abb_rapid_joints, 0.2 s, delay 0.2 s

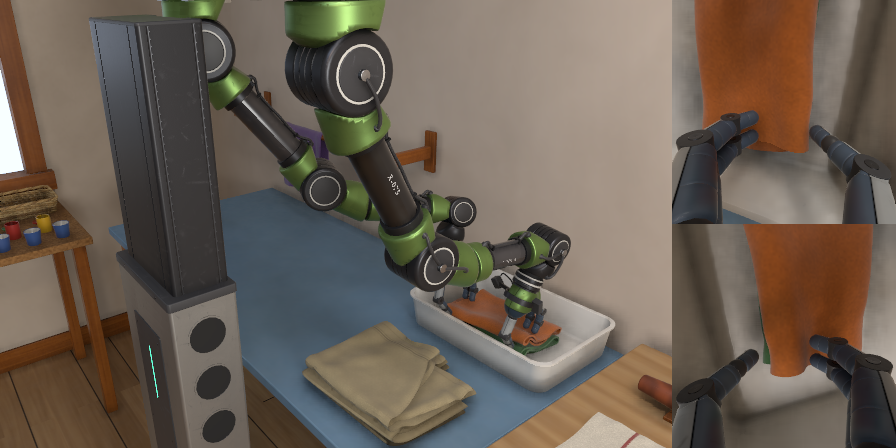R joints 4 20 65 4 -111 -7, 578 -230 60, 26 14 -96, 96 0 26, 56, tips 0 -37 146, 12 36 146, -12 36 146. L joints -25 31 49 16 -100 20, 578 -42 60, 26 -14 -96, -97 0 -26, 56, tips 0 37 146, 12 -36 147, -12 -36 147. Torso joints 752. Base. Camera -430 -917 811, 54 75 -38, 80 -60 -3
T_ROB_R: MoveAbsJ [4.4,20.5,65.4,4.4,-111.0,-7.3], vmax, fine, tool0;
T_ROB_R: g_MoveTo 55.6;
T_ROB_R: Set_thumb [0.0,-36.8,145.5];
T_ROB_R: Set_index [11.5,35.8,146.4];
T_ROB_R: Set_middle [-11.5,35.9,146.5];
T_ROB_L: MoveAbsJ [-24.5,30.9,48.8,16.1,-99.9,20.5], vmax, fine, tool0;
T_ROB_L: g_MoveTo 55.5;
T_ROB_L: Set_thumb [0.0,37.0,145.9];
T_ROB_L: Set_index [11.5,-35.6,146.7];
T_ROB_L: Set_middle [-11.5,-35.6,146.7];
Set_torso [752.4];
Set_base [0.0,0.0,0.0];

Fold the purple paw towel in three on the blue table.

T_ROB_R: MoveAbsJ [4.7,10.2,88.1,5.2,-110.1,-7.7], vmax, fine, tool0;
T_ROB_R: g_MoveTo 56.0;
T_ROB_R: Set_middle [-11.5,35.7,146.5];
T_ROB_L: MoveAbsJ [-27.5,19.0,75.6,10.7,-101.8,24.3], vmax, fine, tool0;
T_ROB_L: g_MoveTo 56.1;
T_ROB_L: Set_thumb [0.0,37.3,145.9];
T_ROB_L: Set_index [11.5,-36.0,146.7];
T_ROB_L: Set_middle [-11.5,-36.0,146.7];
Set_base [0.0,0.1,0.0];
